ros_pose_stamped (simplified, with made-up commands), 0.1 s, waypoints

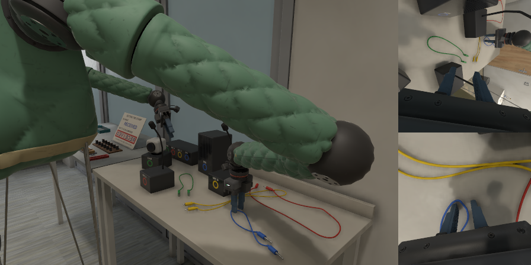R 649 -143 15, 0 0 -100, 100 5 0, 26. L 667 298 212, -10 -72 -69, -34 -62 70, 36. Base. Camera -88 -784 539, 63 74 -24, 76 -65 0
right_pose: {position: {x: 0.6486, y: -0.1427, z: 0.0148}, orientation: {x: -0.689, y: -0.724, z: -0.001, w: 0.002}}
right_gripper: {position: 0.0264}
left_pose: {position: {x: 0.6671, y: 0.2982, z: 0.2117}, orientation: {x: 0.901, y: -0.178, z: 0.025, w: 0.395}}
left_gripper: {position: 0.0360}
base: {forward: 0.0000, left: 0.0000, turn_left: 0.000}

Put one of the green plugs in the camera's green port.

right_pose: {position: {x: 0.6488, y: -0.1424, z: 0.0373}, orientation: {x: -0.684, y: -0.729, z: 0.000, w: 0.002}}
left_pose: {position: {x: 0.6674, y: 0.2979, z: 0.2117}, orientation: {x: 0.902, y: -0.179, z: 0.023, w: 0.393}}
base: {forward: 0.0000, left: -0.0001, turn_left: 0.000}
